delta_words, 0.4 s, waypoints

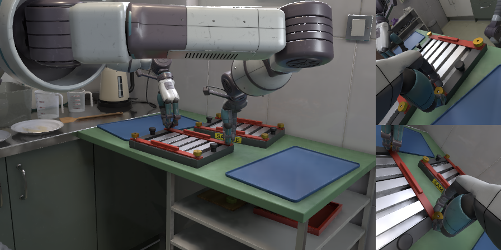R 153 420 1347, -1 100 0, 12 0 99, 17, tips 21 40 153, 30 78 154, 6 76 153. L -70 419 1526, 1 100 0, -45 0 89, 17, tips 23 -39 153, 30 -78 155, 6 -76 154. Base. Camera 477, 1 27 96, 100 -2 0

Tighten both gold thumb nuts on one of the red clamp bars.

R right 1 up 1 cw 26 close 15t506518494i499486496m500494498 L right 1 cw 28 close 17t497484495i499515495m501505498 B500500500
